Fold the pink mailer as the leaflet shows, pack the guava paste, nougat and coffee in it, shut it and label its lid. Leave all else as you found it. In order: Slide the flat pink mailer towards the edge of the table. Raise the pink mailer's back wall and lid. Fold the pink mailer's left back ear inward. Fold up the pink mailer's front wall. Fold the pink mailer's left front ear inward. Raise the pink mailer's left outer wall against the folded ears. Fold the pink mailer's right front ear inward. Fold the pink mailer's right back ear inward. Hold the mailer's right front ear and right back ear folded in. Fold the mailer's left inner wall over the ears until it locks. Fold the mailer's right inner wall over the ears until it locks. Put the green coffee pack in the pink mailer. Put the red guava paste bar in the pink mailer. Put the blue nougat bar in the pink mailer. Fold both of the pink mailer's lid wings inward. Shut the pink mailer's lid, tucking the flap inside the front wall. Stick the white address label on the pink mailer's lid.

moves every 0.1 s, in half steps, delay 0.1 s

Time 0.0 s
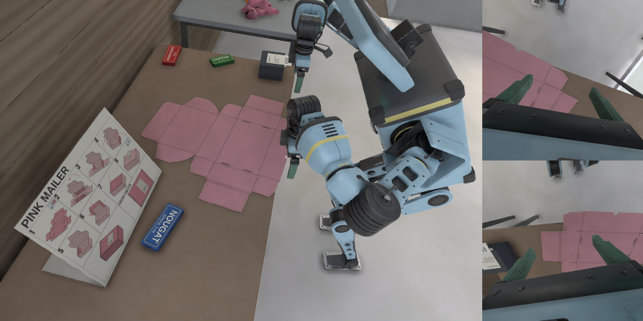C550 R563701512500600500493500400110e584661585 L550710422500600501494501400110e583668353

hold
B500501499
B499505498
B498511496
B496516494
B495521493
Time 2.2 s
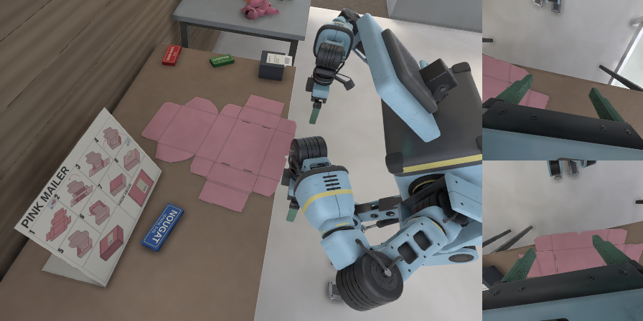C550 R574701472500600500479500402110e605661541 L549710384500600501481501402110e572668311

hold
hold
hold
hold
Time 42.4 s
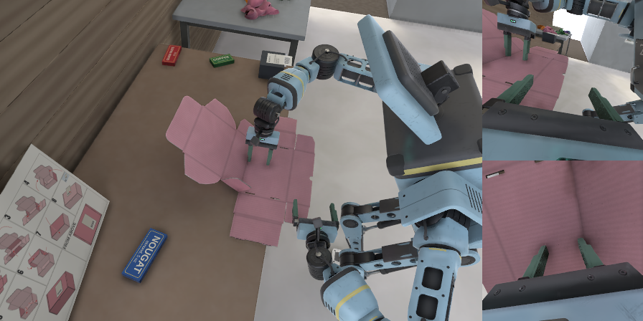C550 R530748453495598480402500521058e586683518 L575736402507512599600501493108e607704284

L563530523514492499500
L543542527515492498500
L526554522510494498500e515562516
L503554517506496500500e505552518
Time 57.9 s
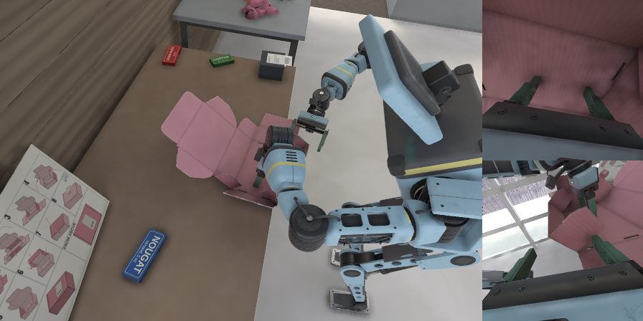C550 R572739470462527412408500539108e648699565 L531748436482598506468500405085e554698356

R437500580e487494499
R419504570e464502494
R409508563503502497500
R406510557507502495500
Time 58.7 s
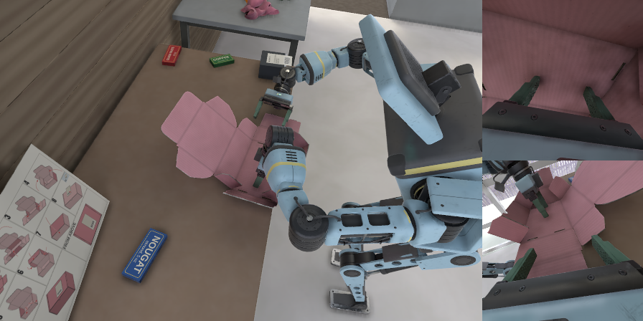C550 R539741499464538415408502540108e631698560 L531748436482598506468500405085e554698356

R448520482512504492500
R483516460
R518506457493500505500
R542492460485498513500
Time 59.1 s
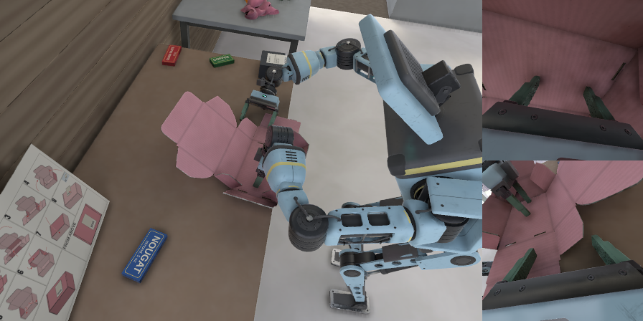C550 R528745496465548419409504542108e619696554 L531748436483598506468500405085e554697356

R552482464481498515500
R555474461479496514500
R549474453488488508500
R540478445494480503500e499492501
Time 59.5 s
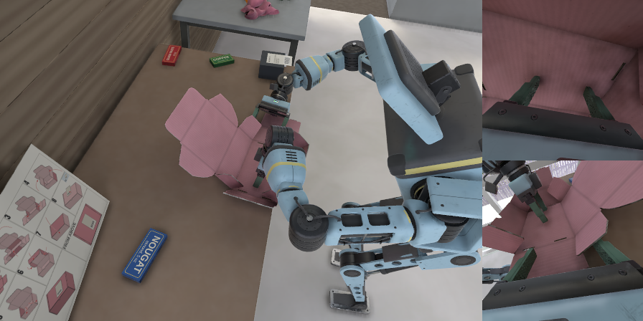C550 R539741488463533413408500540108e629701559 L531748436482598506468500405085e554697356

R517484437497470500500
R495496435499466499500
R474508437500470500500
R464518445500480500500
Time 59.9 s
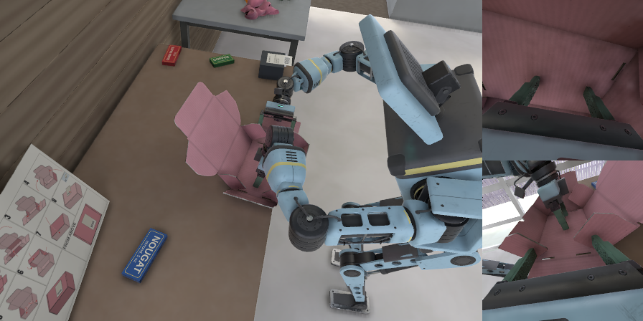C550 R544737474480531407402500521108e622700556 L531748436482598506468500405085e554698356

R469518460500490500500
R479514478
R491508497
R502502515499504499500
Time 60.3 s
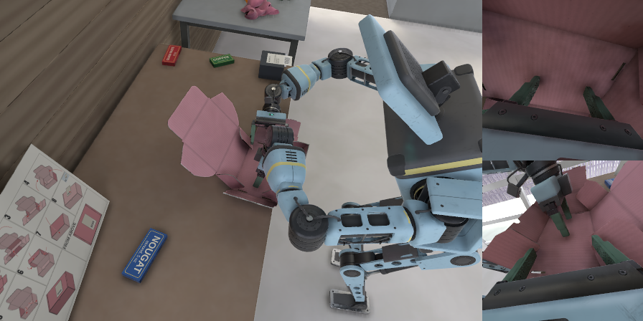C550 R539740465489531405401500511108e612704548 L531748436482598506468500405085e554698356

R519496545497512500500
R529488565494520500500e571486550
R528476573493528496500
R515464569490532490500
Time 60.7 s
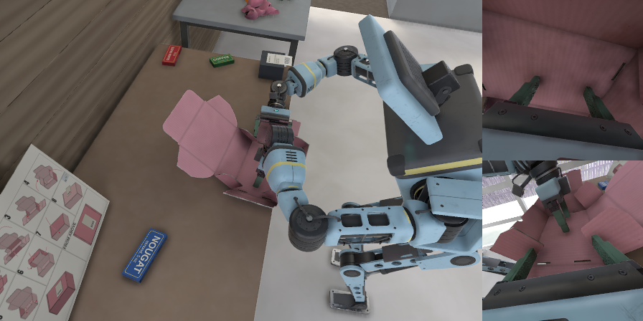C550 R543738474481529406402500520108e621702554 L531748436482598506468500405085e554698356

R482448552479526478500
R450438533468512467500
R428438515463502463500
R418444503465498467500
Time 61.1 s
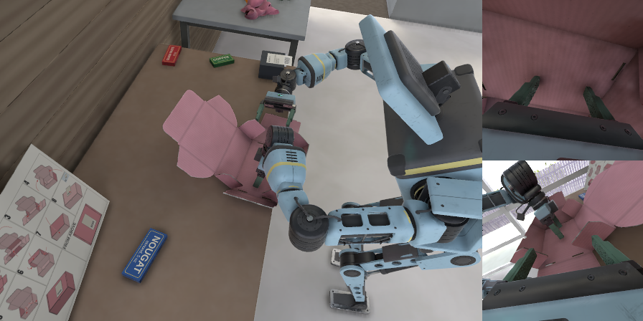C550 R541727485468519407408519535108e629700559 L531748436482598506468500405085e554698356

R423462489477498478500e431500460
R436482481490498490500e442496463
R458496486497500497500
R480504495
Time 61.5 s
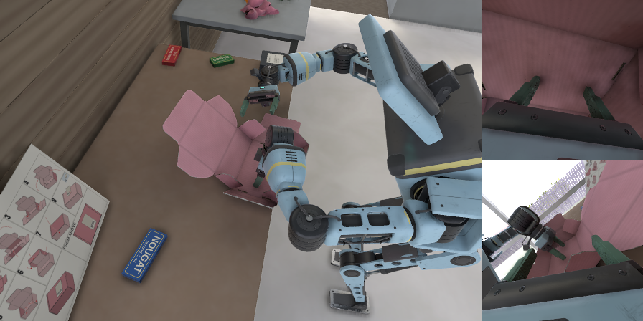C550 R525717484472507404413540528108e614700551 L531748436482598506468500405085e554698356

hold
hold
hold
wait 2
R493506502
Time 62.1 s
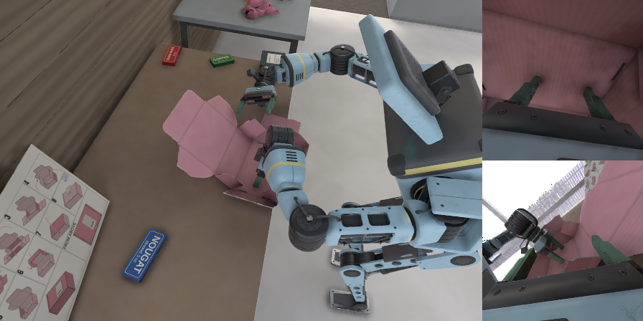C550 R523717483471506404413540529108e613700550 L531748436482598506468500405085e554698356

hold
hold
R494504500
R494508492
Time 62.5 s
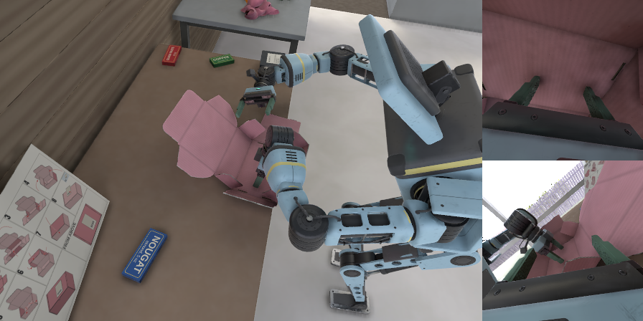C550 R523718483471506404413540529108e612700549 L531748436482598506468500405085e554698356

R491510481
R492518471500500500500
R494526465500500503500
R506528473502500507500
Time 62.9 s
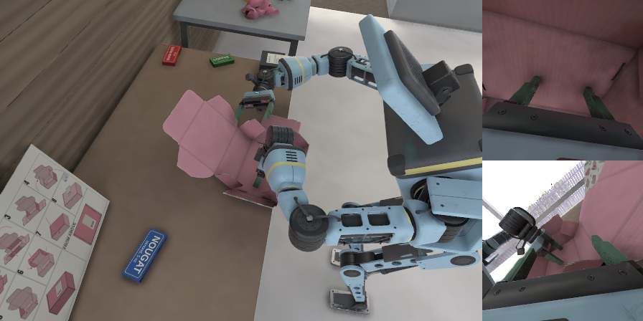C550 R522721478471506404413540529108e611701548 L531748436482598506468500405085e554698356

R516526485503500508500
R525516491503500511500
R531504490505500513500
R534500490505500510500
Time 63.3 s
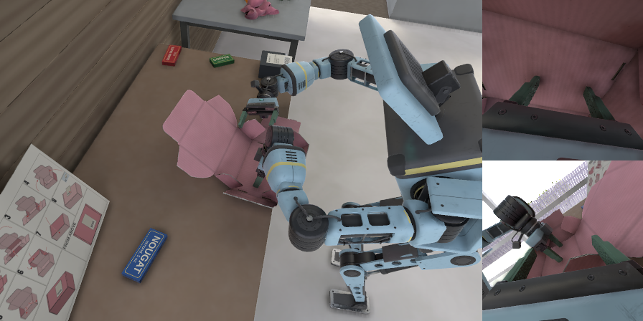C550 R527724474471506405410532530108e613705549 L531748436482598506468500405085e554698356

R535502489503500508500
R536506487503500508500
R536510487502498507500e526498516
R535512489502498504500
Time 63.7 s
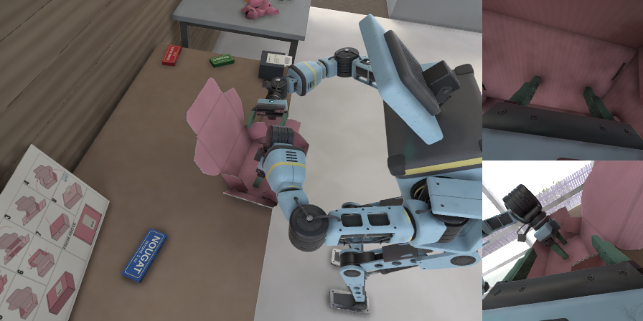C550 R535723471470507405408523531108e620705553 L531748436482598506468500405085e554698356

R535514489
R532514489500500494500
R528514490498500493500
R522516493498498496500
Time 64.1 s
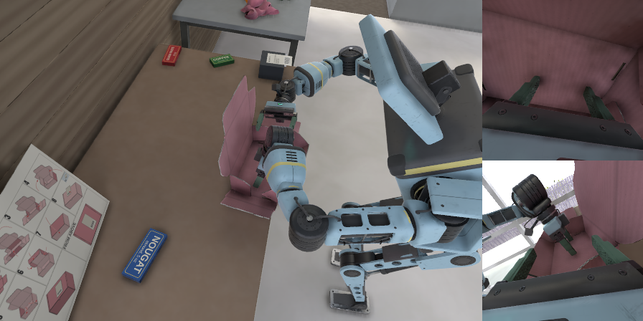C550 R543724469470507405407521531108e625705556 L531748436482598506468500405085e554698356

R515516495500498500475
R506516497502500504500
R494516500502500504466
R486516503503500506500
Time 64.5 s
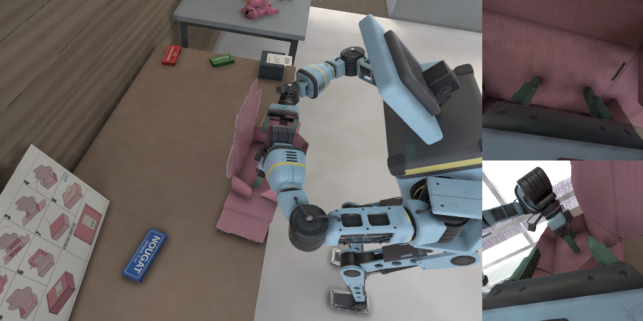C550 R545726468470506405407517531083e627706557 L531748436482598506468500405085e554698356

R485516505503500506484
R482520505505500510500
R482518505506500517478
R483524506509500525500
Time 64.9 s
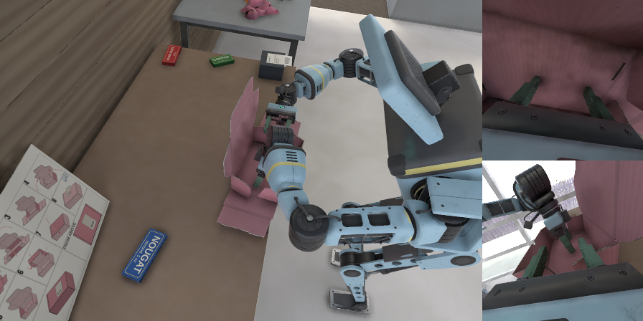C550 R543727469469507405405509531053e626707556 L531748436482598506468500405085e554698356

R486524503511500529500
R490524502508500524500
R492528500508502515500e498510496
R493530502505502507500e499504499
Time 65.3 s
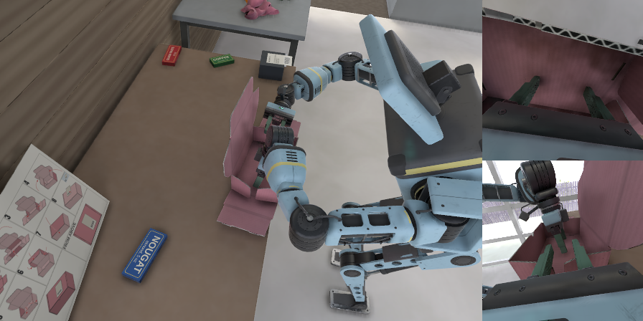C550 R541728469468506405406488531037e626710555 L531748436482598506468500405085e554698356

Re497506497
R496530502503500497500
hold
hold
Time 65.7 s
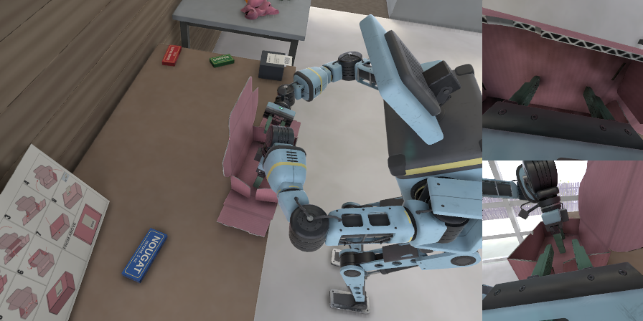C550 R541729469468506405406484531037e625710555 L531748436482598506468500405085e554698356

R497530500501500493496
R499530499498500490500
R499526499498500490500
R500528497501500490500
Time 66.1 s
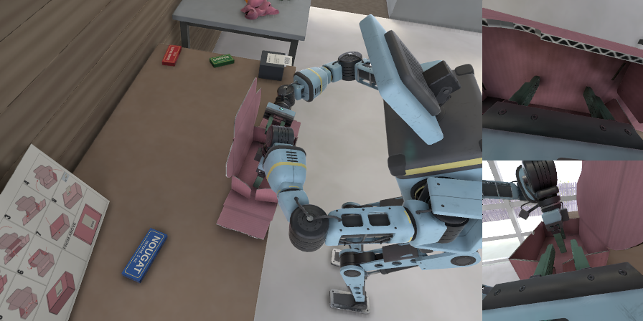C550 R541729469468505405406487531032e626710555 L531748436482598506468500405085e554698356

hold
R499528499500500494500
hold
hold
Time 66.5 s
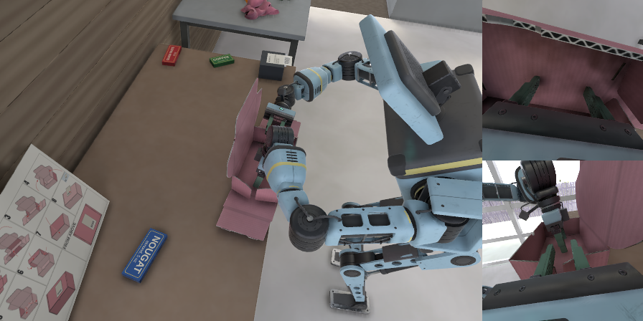C550 R541729469468506405406489531031e626710555 L531748436482598506468500405085e554698356

L499526499
L499512499
L497484497500500500500
L494452495500500506500
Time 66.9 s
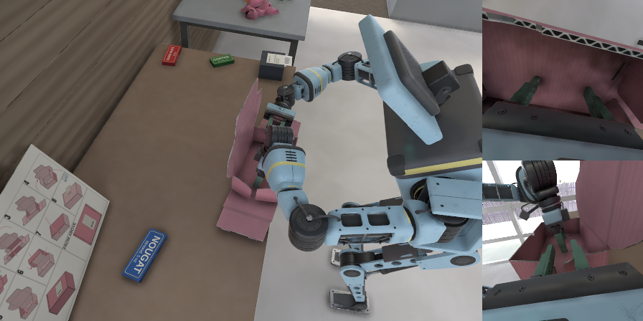C550 R541729469469505405405489531031e626710555 L531747436483598506468500405086e554698357

L491422486505500515500
L489416474509498525500
L483428454511494526500
L475448439511492524500
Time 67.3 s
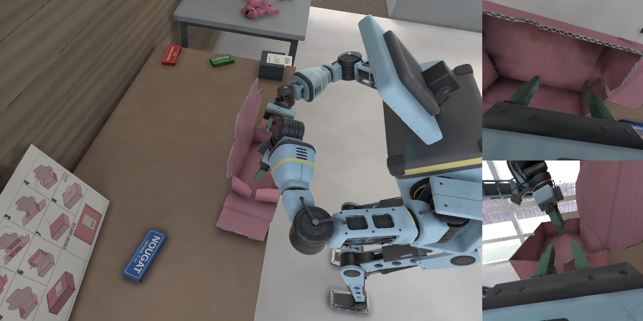C550 R541729469469505405405489531031e626710555 L530731431469594511469501405086e553690351

L471482432509492517500
L473518434506494508500
L483548457
L491564483
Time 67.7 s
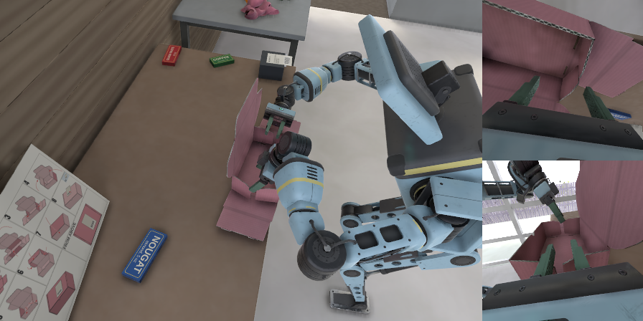C550 R541729469469505405405489531031e626710555 L524729417458590514474504403086e557689334

L499560507
L504542523
L510524536
L512510543
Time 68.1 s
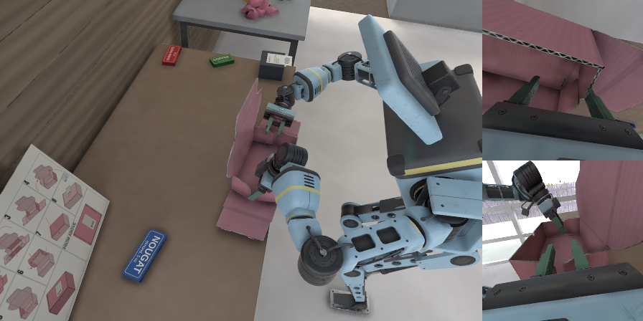C550 R541729469469505405405489531031e626710555 L525740419458590514474503403086e557695334

L513504545
L512504543
L508504529
L502502513
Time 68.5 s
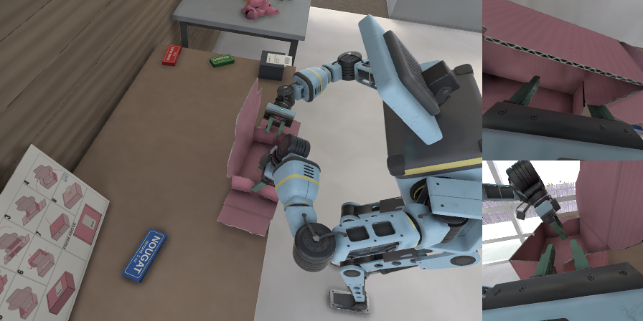C550 R541729469469505405405489531031e626710555 L528740429459590514474503403086e555696343

L494496497
L492488488
L491476478
L489460474503500500460
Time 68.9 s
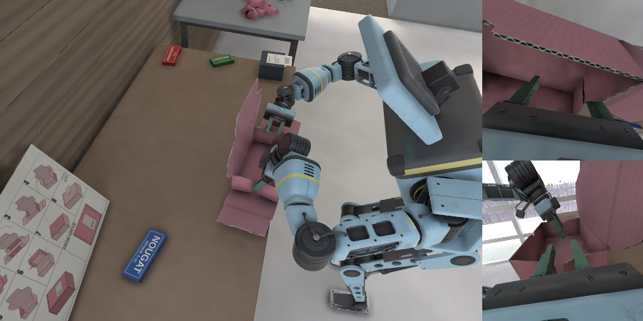C550 R541729469469505405405489531031e626710555 L528738427458590514474503403086e555696343

L486444476511504500460
L485436481523510499460
L481434482538518500460
L471436481552522499464
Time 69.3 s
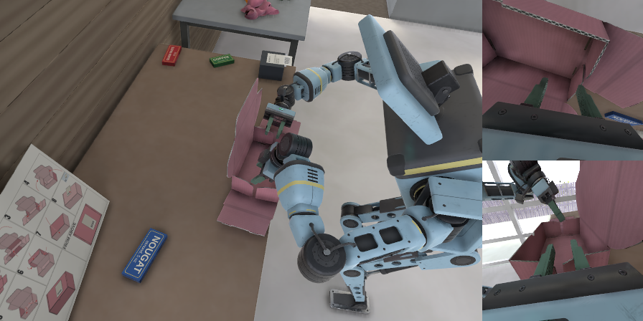C550 R541729469469505405405489531031e626710555 L525725422460587528469516406048e557692333

L453434481558520494500
L437432480556516489500
L428444477545512490500
L428462472532508492500
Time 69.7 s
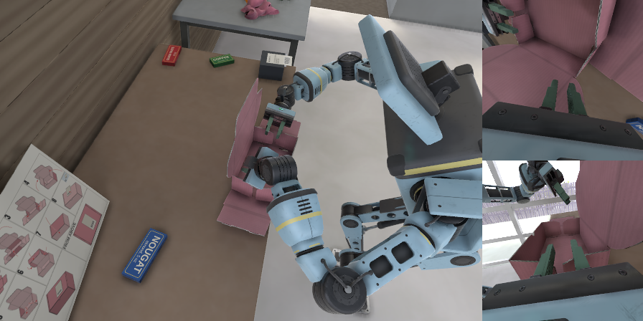C550 R541729469469505405405489531031e626710555 L515710417470569566459553426020e565695317

L439482463518504495500
L457498452508504494500
L485504437512510484500
L511506423520516472500
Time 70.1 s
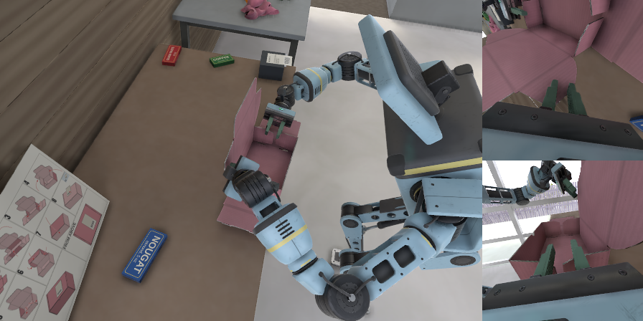C550 R541729469469505405405489531031e626710555 L504706408477561576459565436020e567698314

L529506415525522461500
L537504419529524456500e523516475
L530502438526520464500
L518502460516514477500
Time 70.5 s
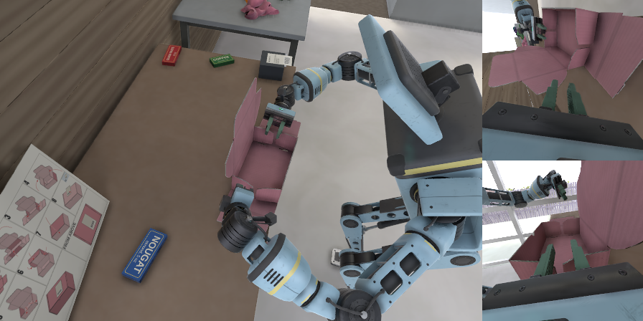C550 R541729469469505405405489531031e626710555 L510706389505546589472586457020e573702307

L508504483507508487500
hold
hold
hold
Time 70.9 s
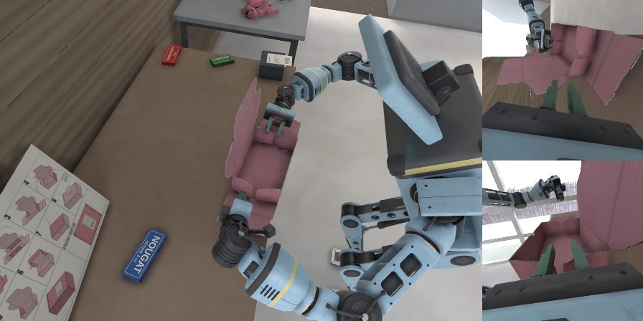C550 R541729469469505405405489531031e626710555 L513706386513541590477590463020e574703307

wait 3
L494504503
hold
L496504502
hold
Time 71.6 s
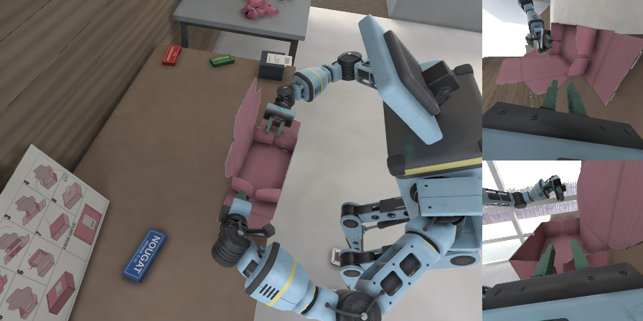C550 R541729469469505405405489531031e626710555 L512707386513541590477590463020e574703307

hold
L499506504498496490540
L502512507496492477540
L508520512493484455540
L512526519488478434540
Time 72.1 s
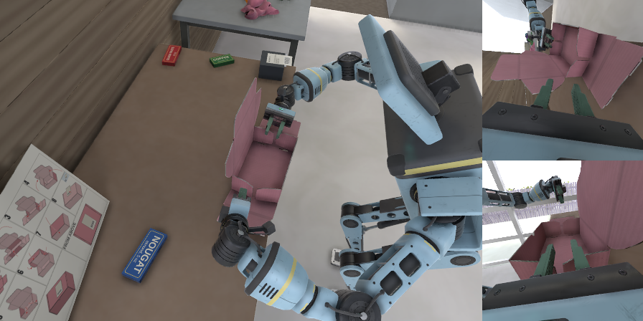C550 R541729469469505405405489531031e626710555 L513708387514541590490591460044e574703307

L515530522484474426540
L515530525484472423540e500496500
L515532525484472420528e497496503
L515532525484472420500e496500504
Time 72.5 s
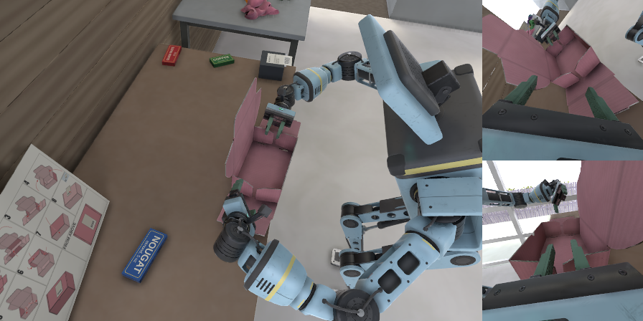C550 R541729469469505405405489531031e626710555 L517715392521541589548575454101e574703308

L515536528484472420500e499506504
L515540533484474423500e496512510
L514552546487478431500e491516519
L515562557489482441500
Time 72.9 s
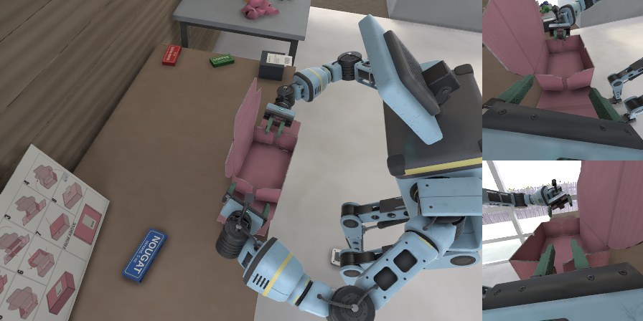C550 R541729469469505405405489531031e626710555 L521723399526537589588528462108e572704309

L514558562491488459500
L515546563495494476500
L516530562498496490500
L518518563500498497500
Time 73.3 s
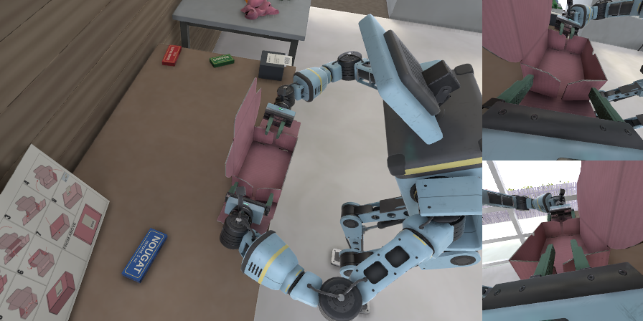C550 R541729469469505405405489531031e626710555 L524733411530534589595501468108e570709316

L519512564
L521510566
L518506560e485502525
L512506546
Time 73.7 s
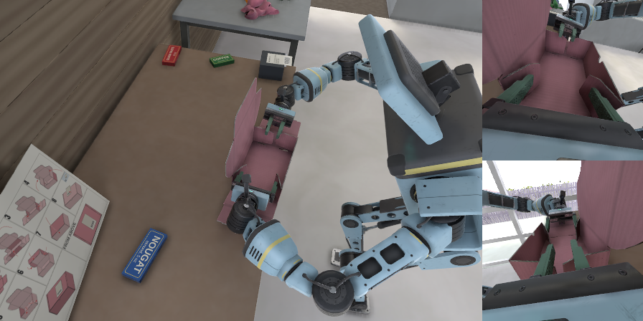C550 R541729469469505405405489531031e626710555 L529736426529534589595500469108e568712321

L505502527
L499500507
L491496481
L483490454
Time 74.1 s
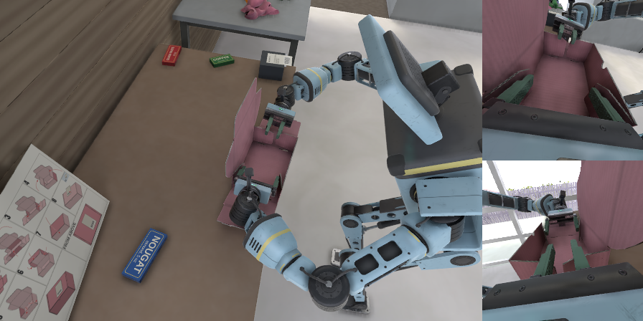C550 R541729469469505405405489531031e626710555 L531736430529534589595500469108e566712324

L473482429
L469474416500500500460
L467464412497500500460
L467456412497500500460
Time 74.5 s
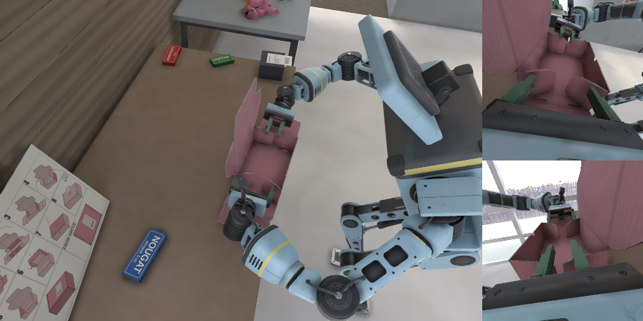C550 R541729469469505405405489531031e626710555 L525731414529534589595500469094e569710317

L467458409493500502460e509460470
L467464406487502502460
L465470405485502505472
L465478405485500505500
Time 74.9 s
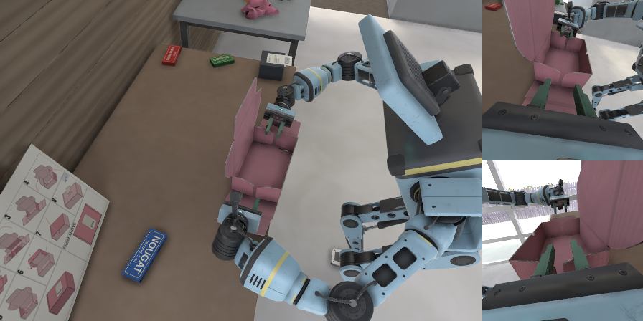C550 R541729469469505405405489531031e626710555 L518721393529541587595500469036e571702310

L467494409486500503500
L470510420490500502500
L478512450493500502500
L489510476
